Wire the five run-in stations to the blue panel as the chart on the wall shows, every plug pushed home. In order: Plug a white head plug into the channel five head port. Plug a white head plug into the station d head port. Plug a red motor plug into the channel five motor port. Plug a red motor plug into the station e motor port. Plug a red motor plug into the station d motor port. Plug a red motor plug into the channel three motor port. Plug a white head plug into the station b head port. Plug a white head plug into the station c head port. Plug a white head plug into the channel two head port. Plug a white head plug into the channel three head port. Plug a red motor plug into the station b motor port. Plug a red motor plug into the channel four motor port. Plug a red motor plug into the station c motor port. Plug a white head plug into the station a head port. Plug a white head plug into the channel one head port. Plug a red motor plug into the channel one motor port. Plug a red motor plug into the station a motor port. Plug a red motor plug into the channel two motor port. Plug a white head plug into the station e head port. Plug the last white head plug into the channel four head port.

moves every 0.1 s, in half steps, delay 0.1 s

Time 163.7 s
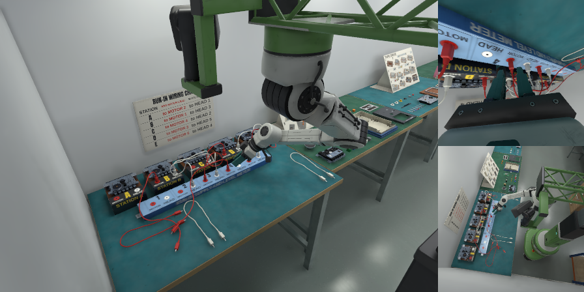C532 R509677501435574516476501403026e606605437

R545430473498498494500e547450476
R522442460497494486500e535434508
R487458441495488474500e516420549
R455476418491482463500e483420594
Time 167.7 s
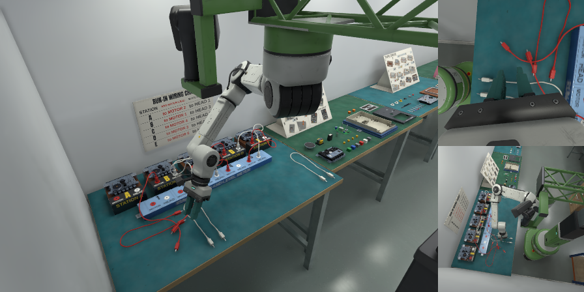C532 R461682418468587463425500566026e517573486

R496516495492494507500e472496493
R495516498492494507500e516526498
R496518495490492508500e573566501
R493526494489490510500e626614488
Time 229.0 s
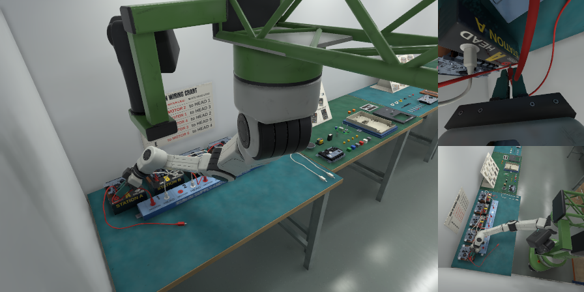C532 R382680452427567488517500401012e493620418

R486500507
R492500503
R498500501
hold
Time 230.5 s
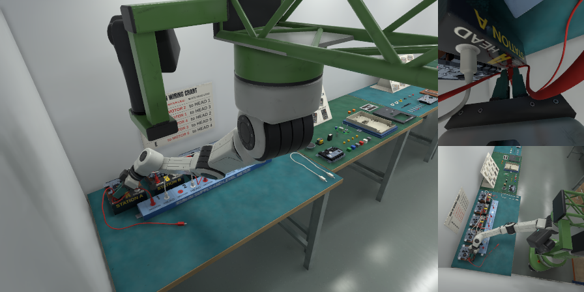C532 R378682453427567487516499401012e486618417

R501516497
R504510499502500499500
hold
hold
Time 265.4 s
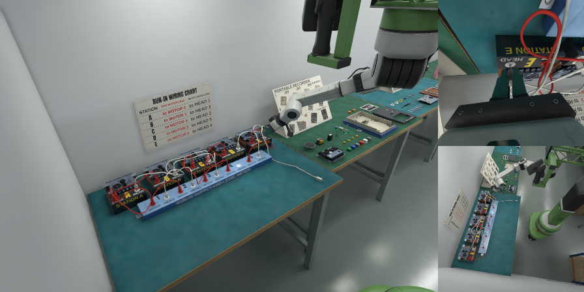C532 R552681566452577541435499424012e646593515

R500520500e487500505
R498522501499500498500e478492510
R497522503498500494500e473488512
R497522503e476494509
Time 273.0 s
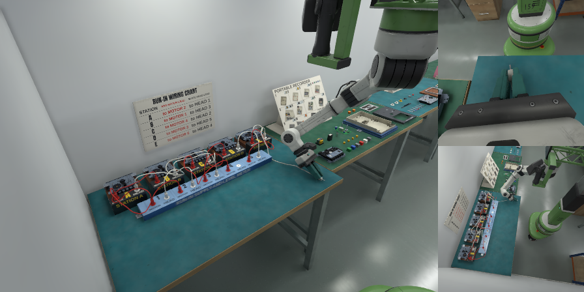C532 R605696489552566447429500430012e638602513

R464412507520508518500
R450404510526514525500e555436516
R436406513532516529500e547442511
R419426517534516530500
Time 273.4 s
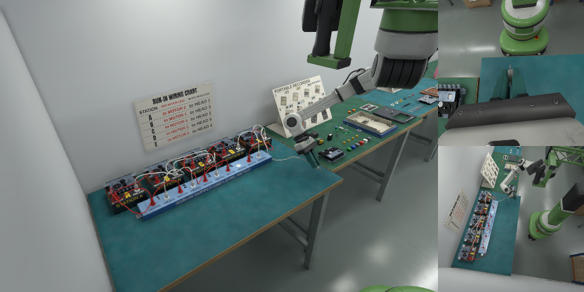C532 R597677491538581456424500435012e648589516

R401454521536516529500
R387478524538514529500
R377492526540514528500e448502515
R374498527542516527500e434510512
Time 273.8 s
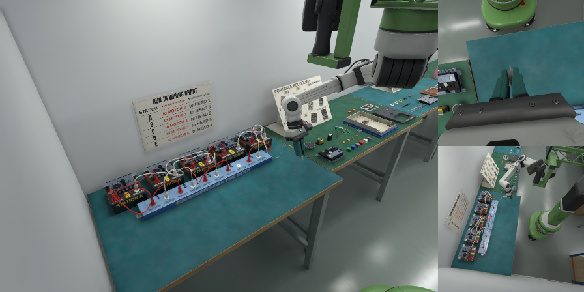C532 R575668495516596478417501444012e641585520

R374500527542516527500e423508511
R374500527544514527500e414508508
R373500525545514524500e403514504
R373500525544516522500
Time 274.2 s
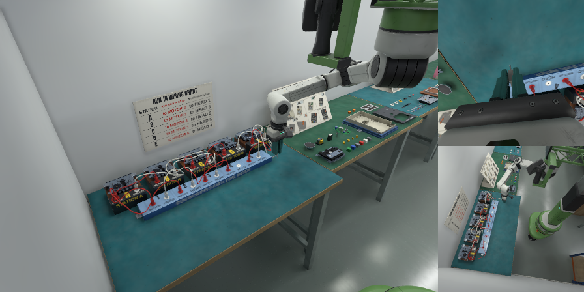C532 R548668501496600508411500454012e623587522

R374502527546516521500
R382510526546516519500
R396522523547514519500e391530465
R421542518544514516500e409542457
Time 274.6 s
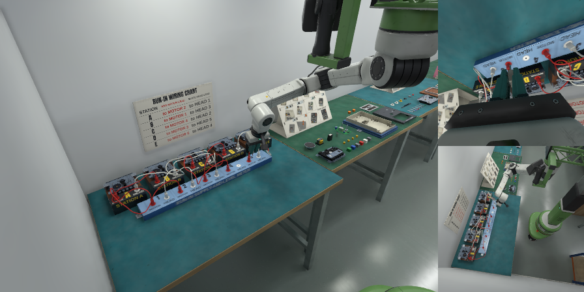C532 R522669507485590540406500465012e599591517

R452564513536512512500e419530459
R477568513526508507500e433512467
R490556512514502503500e450498480
R497536510504500500500e468492488
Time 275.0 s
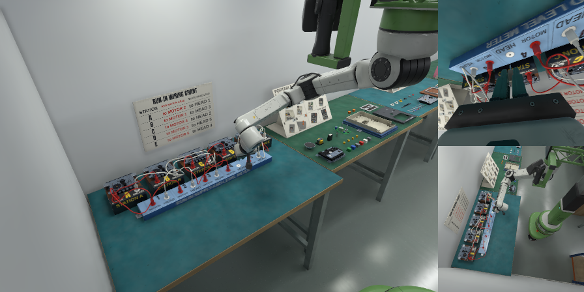C532 R512682510482577561404500472012e584594510

R500520506e479490495
R501508504e487492499
hold
hold
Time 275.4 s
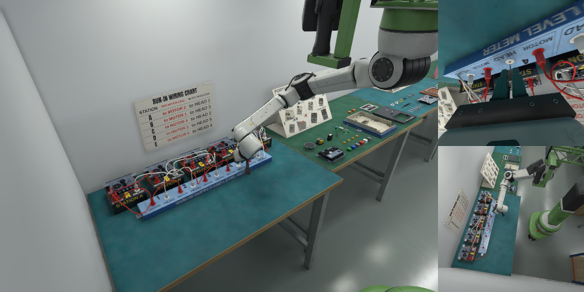C532 R512686511482576562404500472012e581593510

hold
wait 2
R498504501
R498508501
R498512501
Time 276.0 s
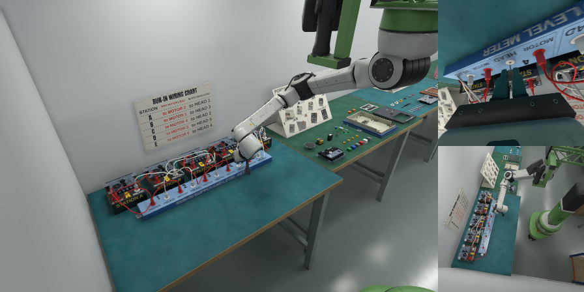C532 R511687511482577562404500472012e581593510

R501516502
R501518502
R501518502
R501522502
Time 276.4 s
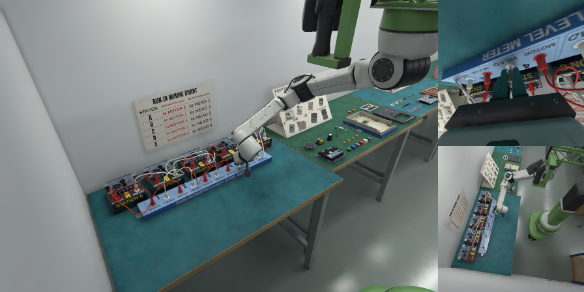C532 R511690511481576562404500472012e581595508

R500522504497500499500
hold
R501510502497500499500
R501506502
R502502499500500500500
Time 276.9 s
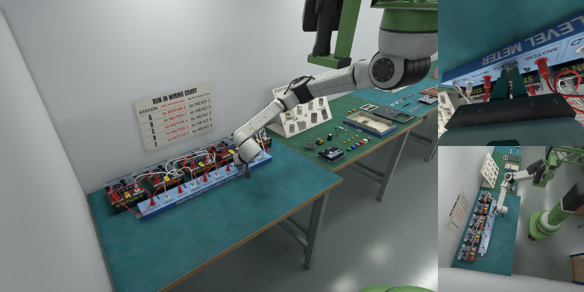C532 R511691511482576562404500472012e580596508

R502500499
hold
R500500500500500500500
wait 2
R500500500500500500514
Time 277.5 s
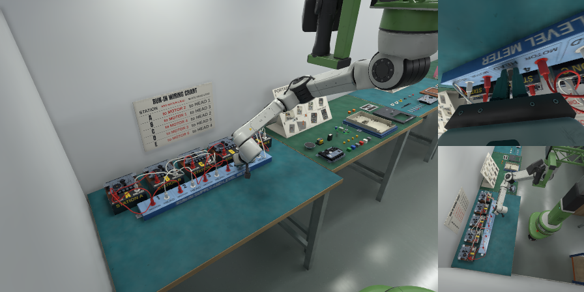C532 R511691511481576562404500472012e580596508

hold
hold
hold
hold
hold
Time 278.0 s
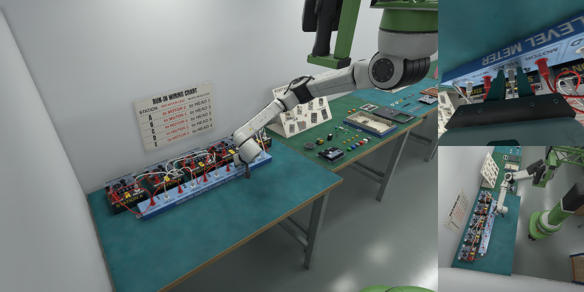C532 R511691511481576562404500472026e580596508

hold
R501496497
R504490492
R506476483
R509462471
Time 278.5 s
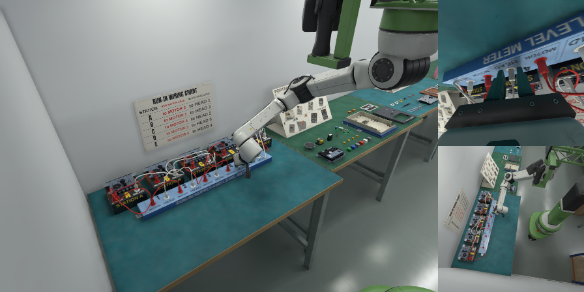C532 R512689509481576562404500472026e580595508

R513448459
R514438450e499478509
R515434448e496478508
R515432448e488472507
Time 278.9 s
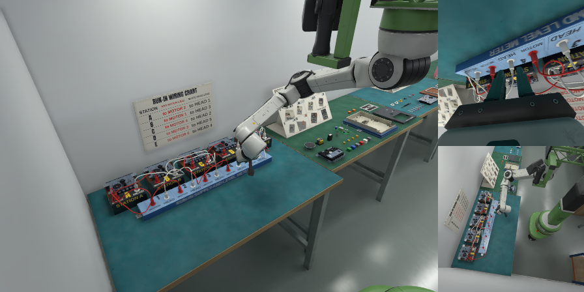C532 R515676500481576562404499472026e580590511

R517432447e469454503
R517432447e464448500
R519440453e463444497
R518450461e469452497
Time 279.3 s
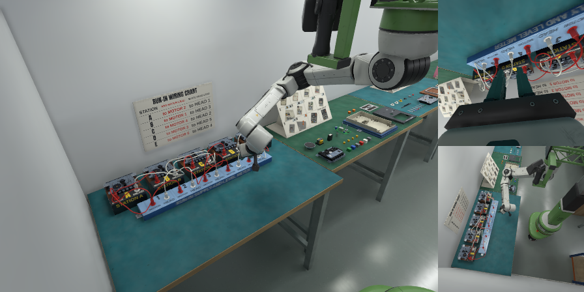C532 R519662488481576562404499471026e574579511

R511466477
R507482489
hold
hold
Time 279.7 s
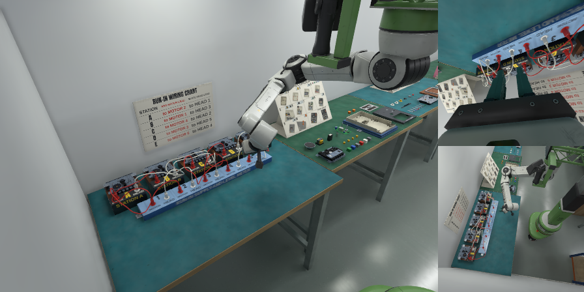C532 R520657485481576562404500472026e572575511

R500500500
hold
hold
hold
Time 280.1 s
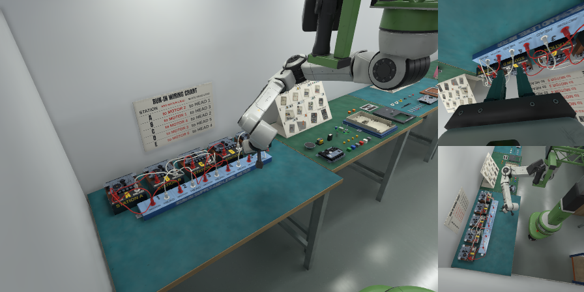C532 R520658485481576562404500472026e572575511

hold
hold
hold
hold
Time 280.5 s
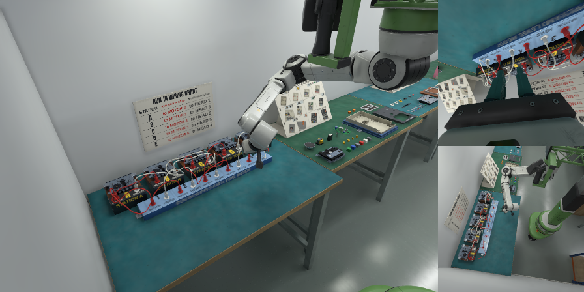C532 R520658485481576562404500472026e572575511

done
